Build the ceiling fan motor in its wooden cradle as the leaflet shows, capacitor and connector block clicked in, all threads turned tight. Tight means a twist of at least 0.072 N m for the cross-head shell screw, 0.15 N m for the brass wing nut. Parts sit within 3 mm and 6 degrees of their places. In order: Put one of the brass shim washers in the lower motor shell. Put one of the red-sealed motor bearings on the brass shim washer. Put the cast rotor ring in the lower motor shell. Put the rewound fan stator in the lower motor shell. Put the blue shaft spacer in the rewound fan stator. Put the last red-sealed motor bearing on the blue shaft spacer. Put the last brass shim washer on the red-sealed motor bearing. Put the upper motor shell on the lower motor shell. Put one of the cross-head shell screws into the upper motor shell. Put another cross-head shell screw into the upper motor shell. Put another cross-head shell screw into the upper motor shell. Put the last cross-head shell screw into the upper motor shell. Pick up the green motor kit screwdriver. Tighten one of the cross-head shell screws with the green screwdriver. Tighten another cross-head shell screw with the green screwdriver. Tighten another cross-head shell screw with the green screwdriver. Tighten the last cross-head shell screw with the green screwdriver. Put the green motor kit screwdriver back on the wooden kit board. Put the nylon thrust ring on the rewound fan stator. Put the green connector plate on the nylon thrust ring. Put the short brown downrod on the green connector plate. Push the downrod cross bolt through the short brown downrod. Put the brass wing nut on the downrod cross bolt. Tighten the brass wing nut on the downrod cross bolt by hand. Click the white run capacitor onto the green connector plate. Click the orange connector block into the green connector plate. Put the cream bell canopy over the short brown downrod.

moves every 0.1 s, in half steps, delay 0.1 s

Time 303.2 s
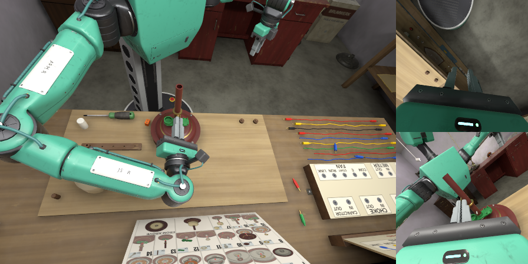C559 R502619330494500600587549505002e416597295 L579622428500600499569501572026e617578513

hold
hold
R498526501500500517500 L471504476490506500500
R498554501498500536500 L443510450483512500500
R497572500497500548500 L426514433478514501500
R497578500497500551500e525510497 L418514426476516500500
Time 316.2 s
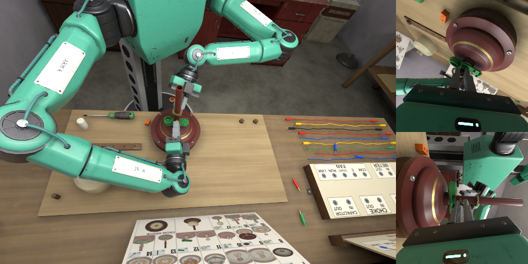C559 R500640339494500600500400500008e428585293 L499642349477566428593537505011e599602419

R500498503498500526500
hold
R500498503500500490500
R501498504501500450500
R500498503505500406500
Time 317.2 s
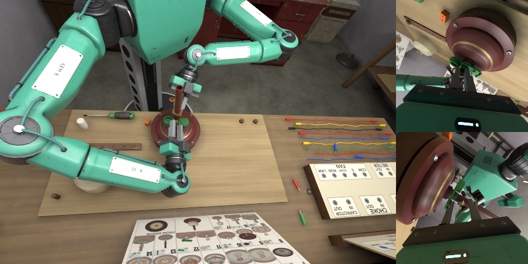C559 R500640339494500600420441495031e421597294 L499642349478566428593537505011e599602419

R500498503505500382500
R500498503503500380500
R500498503506498381500
R500498503506498381500e495530506
R500498503506500381500
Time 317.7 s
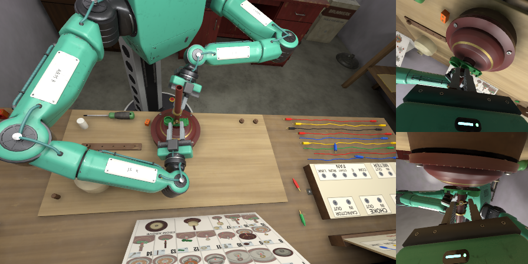C559 R500640339494500600412547494031e416607296 L499642349477566428593537505011e599602419

R500498503505500382500
R500500503505498389478
R500498503504498429500
R500498503502500474500
hold
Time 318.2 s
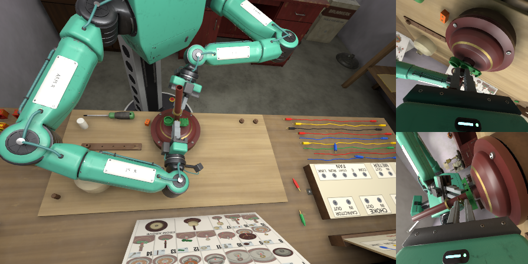C559 R500640339494501600479598498008e414613298 L499642349478566428593537505011e599602419

R500498503499500508500
R501498504499500550500
R502498503496502596500e513472491
R502498503493502615497
R500498503492500621500
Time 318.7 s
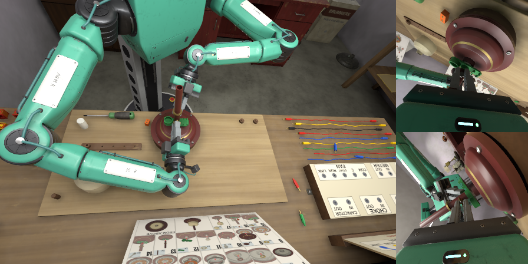C559 R500640340494500600437578496008e416608296 L499642349478566428593537506011e599602419

R498500501494500619506
R500500503494500619500e520462491
R500500503493500622500
R500498503492500621500
R500498503494500619500
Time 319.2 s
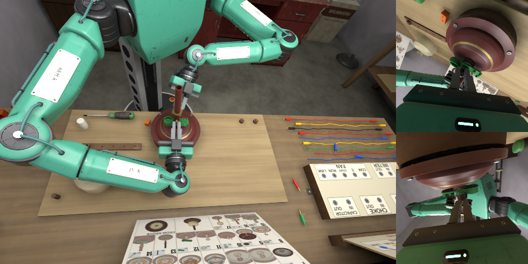C559 R500640340494500600401488494008e419600295 L499642349477566428593537505011e599602419

R500498503494500619500
R500498503494500619500e525456494
R500498503494500619500
R500498503493500618500
R500498503495500611500
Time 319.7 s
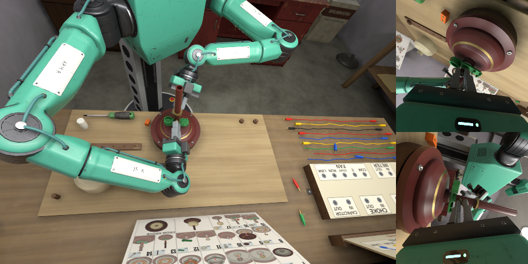C559 R500640339494500600478402499008e426588293 L499642349477566428593537505011e599602419

R500498503496500571500
R500498503497500524500
hold
R500498503500500500500
hold
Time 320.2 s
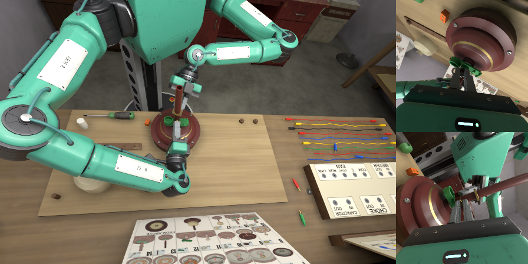C559 R500640339494501600521402502008e428585293 L499642349478566428593537505011e599602419

R500498503500500500523
hold
hold
hold
R500498503501500477500
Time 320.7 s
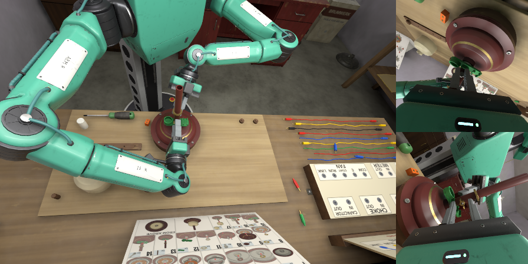C559 R500640339494501600521402502031e428585293 L499642349478566428593537505011e599602419

R500498503503500432500e487526499
R500498503504500394500
R500498503505500379500
R500500503506498381500
R500498503505498379500e485536503
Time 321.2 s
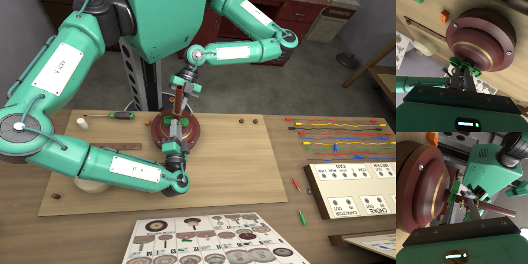C559 R500640340494500600436423496031e422594294 L499642349478566428593537505011e599602419

R498498501505500382500
R498496501506500381500
R500498503506498381500
R500498503505498382500
R500498503505500382500
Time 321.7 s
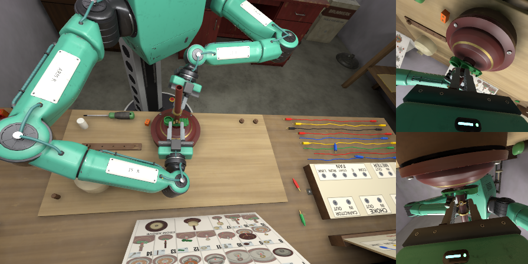C559 R500640339494501600403523494031e417604295 L499642349477566428593537505011e599602419

R500498503506500381500e493530507
R500498503506498381500
R500498503506498381500
R500500503504500402478
R500498503501500450500
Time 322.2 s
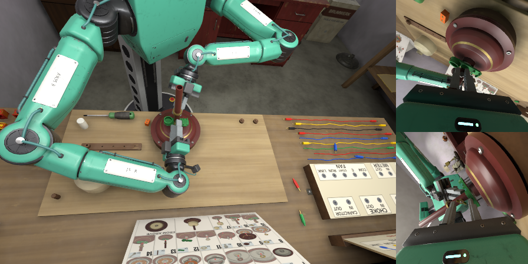C559 R500640339494501600473596498020e414612298 L499642349478566428593537505011e599602419

R501498504500500486500
R501498504
R500498503499500523500
R500498503498500570500
R501498502494502607500e515468490
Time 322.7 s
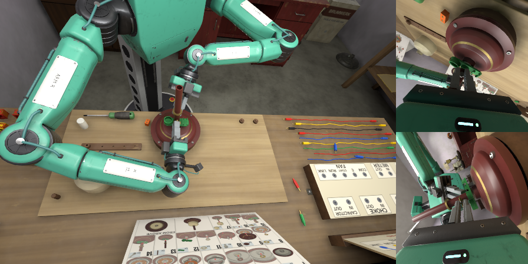C559 R500640340494500600458591497007e415611297 L499642349478566428593537506011e599602419

R501498502494502619500
R500500503495502621500
R500500503494500619500
R500500503494500619500e520460491
R500498503493500622500
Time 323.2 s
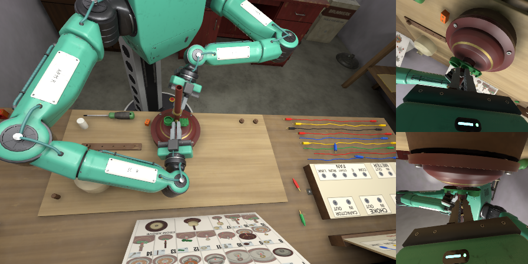C559 R500640340494500600400502494007e418602295 L499642349477566428593537505011e599602419

R500498503493500622500
R500498503494500619500
R498498504494500619500
R500498503494500619500e528460495
R500498503495500621500
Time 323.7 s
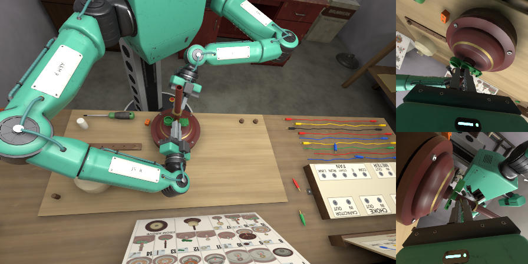C559 R500640340494500600456410498007e423592294 L499642349477566428593537505011e599602419

R500498503494500619500
R500498503495500597524e533464499
R500498503497500548500
hold
hold
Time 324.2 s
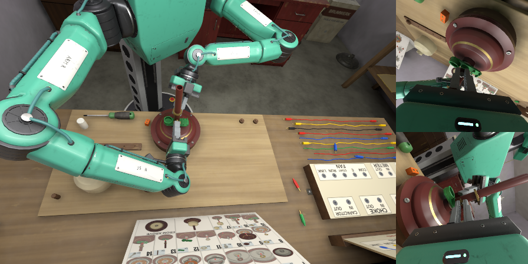C559 R500640339494500600521402502007e428584293 L499642349477566428593537505011e599602419

R501498504500500500500
R501498504
hold
hold
R500498503501500477500
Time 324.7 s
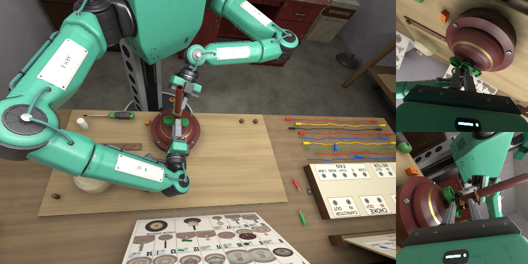C559 R500640340494500600521402502031e428584293 L499642349478566428593537505011e599602419

R500498503503500432500
R498498501504498394500
R498498501505498382500
R500498503506500381500
R500498503505500379500e483540504
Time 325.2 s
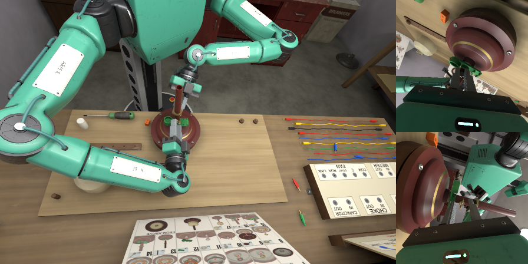C559 R500640340494500600436423496031e422595294 L499642349478566428593537505011e599602419

R498498501505500382500
R500498503505498382500
R500500503505498379500
R501498502506500381500e492532506
R500498503506500381500
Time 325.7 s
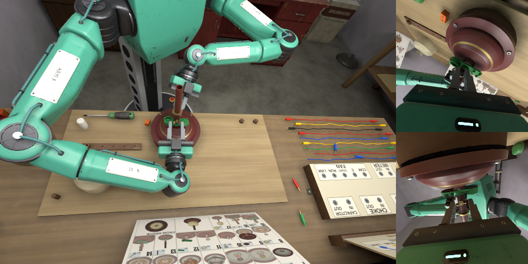C559 R500640340494501600403524494031e417604295 L499642349477566428593537505011e599602419

R500498503506498381500
R500498503506498381500
R500498503505500379500
R500498503505500403477
R500498503503500452500e501510502
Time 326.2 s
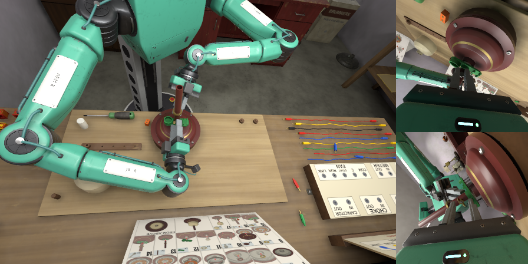C559 R500640340494501600473596498021e414613298 L499642349478566428593537505011e599602419

hold
R500498503499500498500
R500498503499500523500
R500498503498500570500
R501498504494500607500
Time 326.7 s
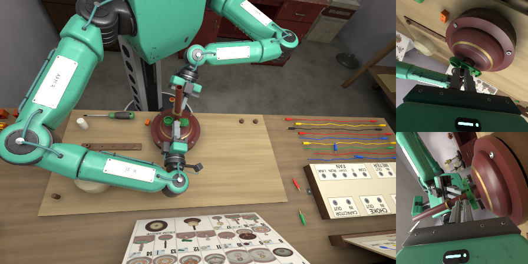C559 R500640340494500600457590498007e415611297 L499642349478566428593537506011e599602419

R501500504493500618500e515464490
R500500503492502621500
R500500503493502622500
R500500503494500619500
R500500503494500619500e521466492
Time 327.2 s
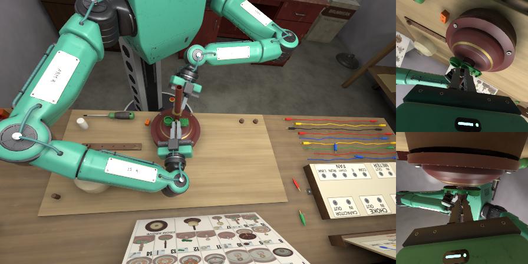C559 R500640340494500600400502494007e418602295 L499642349477566428593537505011e599602419

R500500503494500619500
R500498503494500619500
R500498503495500621500e525462494
R500498503495500621500
R500498503492500621500
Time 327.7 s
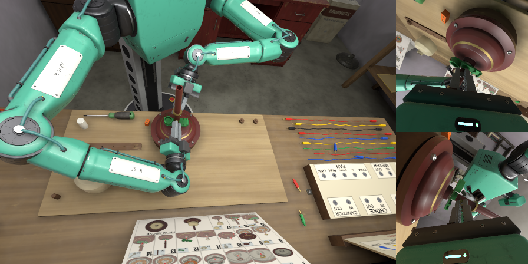C559 R500640340494500600456410497007e423592294 L499642349477566428593537505011e599602419

R500498503493500618500e534456496 Le503500500
R500498503495500597500
R500498503498500553500
hold
hold
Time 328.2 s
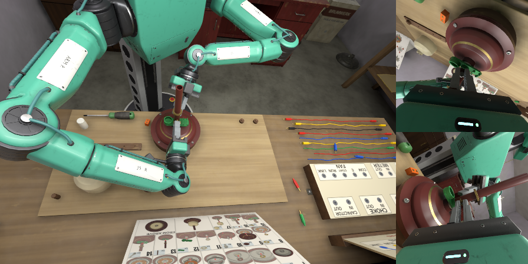C559 R500640340494500600521402502007e428585293 L499642349477566428593537505011e599602419

hold
R500498503499500498524
hold
hold
hold
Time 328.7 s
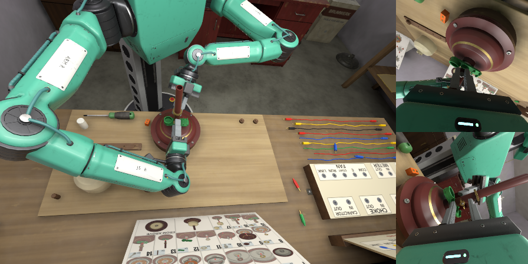C559 R500640340494501600521402502031e428585293 L499642349478566428593537505011e599602419

R500498503501500477500
R500498503503500432500
R500498503505498396500
R500498503505498382500
R501498502505500379500e481542504
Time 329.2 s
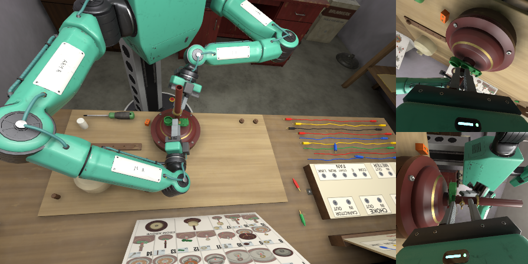C559 R500640340494501600455411498031e423592294 L499642349478566428593537505011e599602419

R500498503506500381500
R500498503506498381500
R498500501505498382500e491534504
R500498503506500381500
R500498503506500381500
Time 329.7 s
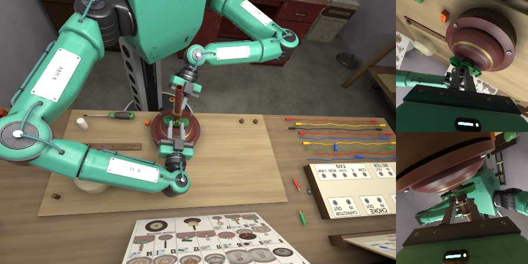C559 R500640340494500600400501494031e418602295 L499642349477566428593537505011e599602419

R500498503505500379500
R498498501506500381500
R500498503506498381500e493530507
R500498503505498382500
R501498504504498402478
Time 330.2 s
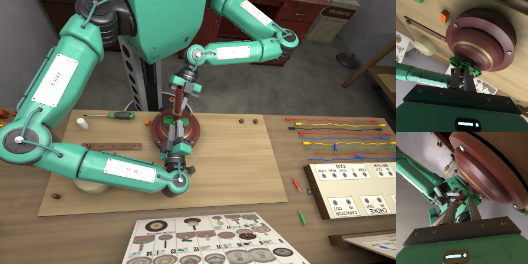C559 R500640340494501600458590497031e415611297 L499642349478566428593537505011e599602419

R500500503503500449500
R500498503
hold
R501498504499500523500
R501498504495500569500
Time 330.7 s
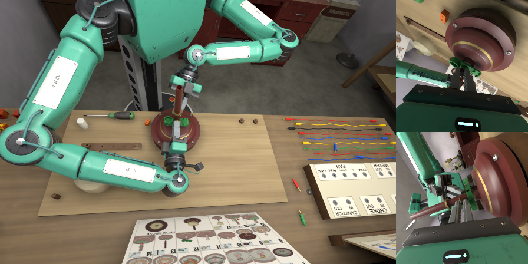C559 R500640340494500600473596498008e414613298 L499642349478566428593537506011e599602419

R500498503494502607500e515468490
R500498503494502619497
R500500503493500622500
R500500503494500619506
R500502503494500619500e519464492
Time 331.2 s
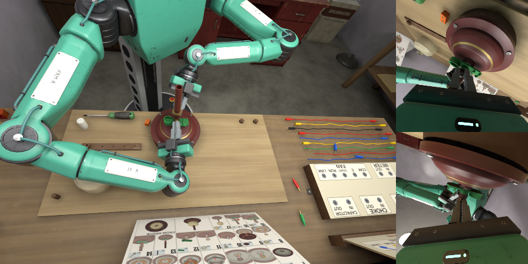C559 R500639340494500600403523494003e417604296 L499642349477566429593537505011e599602419

R498502504494500619500
R500500503492500621500
R500498503492500621500
R500498503494500619500e523460494
R500498503494500619500
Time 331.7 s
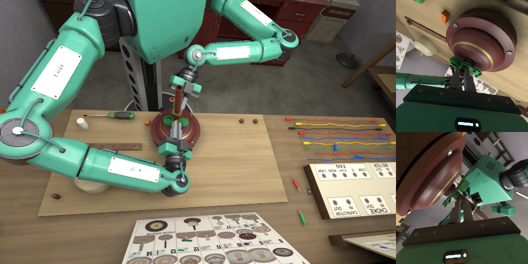C559 R500640340494500600437422497007e422594294 L499642349477566428593538505011e599602419

R500498503494500619500
R500496503495500621500
R500498503495500597524e530464498
R500498503496500549500
R501500504499500513500
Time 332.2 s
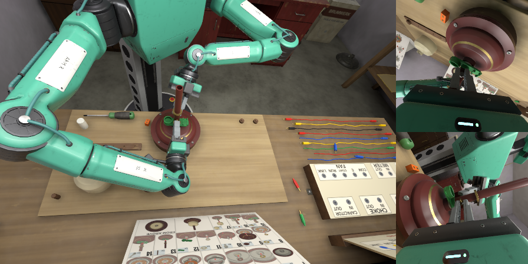C559 R500640340494501600519402502020e427586293 L499642349478566428593537505011e599602419

hold
R500498503501500477500
R498496501503500432500
R498498501504498394500
R500498503505498382500
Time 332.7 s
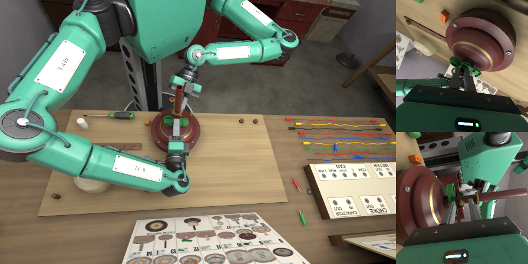C559 R500640340494501600476403499031e424590293 L499642349478566428593537505011e599602419

R500498503506500381500e481540504
R500498503506500381500
R500498503506500381500
R500498503505498379500
R500498503505498382500e493532505
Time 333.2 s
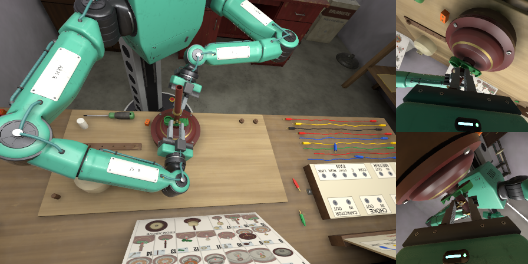C559 R500640340494500600405468494031e419599294 L499642349478566428593537505011e599602419

R500498503506500381500
R500498503505500379500
R498498501505500379500
R500498503506498381500
R500498503506498381500e496532508
